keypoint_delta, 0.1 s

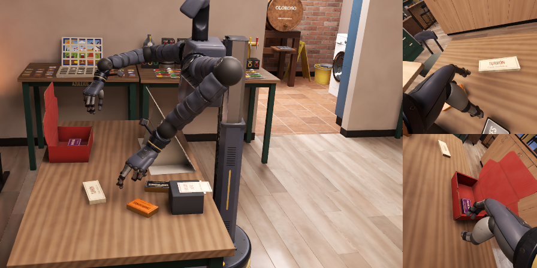R -472 643 2002, 0 100 0, -39 0 -92, 41, tips 15 19 124, 24 74 125, 6 75 125, -10 40 66, -21 39 60. L -212 709 1417, -20 96 19, 65 -2 76, 96, tips 15 11 123, 24 -103 125, 7 -104 125, -10 -40 66, -22 -39 59. Base. Camera 790, 2 35 94, 100 -5 0

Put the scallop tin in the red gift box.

R499500500501501500501501500t500500500i500500500m500500500r500500500l500500500 L517497463522508475538506462t500500500i500498500m500500500r500500500l500500500
